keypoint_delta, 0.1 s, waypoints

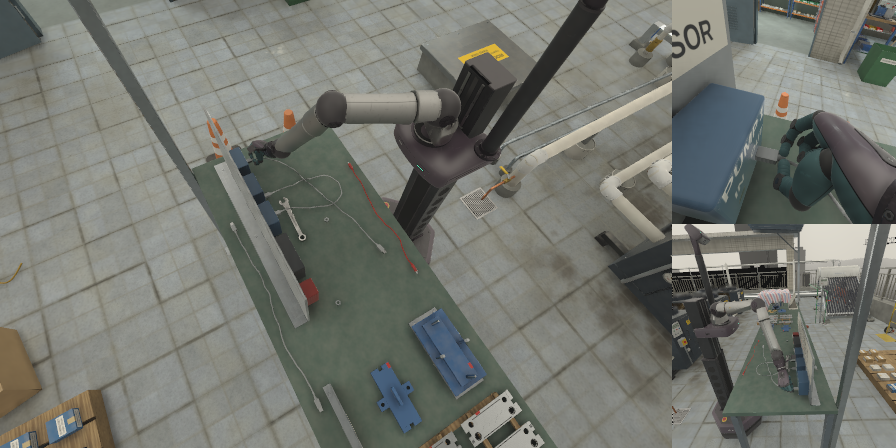R -299 1187 863, -42 89 -15, -39 -3 92, 0, tips 17 37 106, 21 53 108, 7 45 63, -10 42 56, -22 42 51. Base. Camera 1227, 4 90 43, 100 -5 0

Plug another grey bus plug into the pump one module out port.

R500499500501501499501501499t502509495i499490494m500499501r500500500l501499501 B499500499
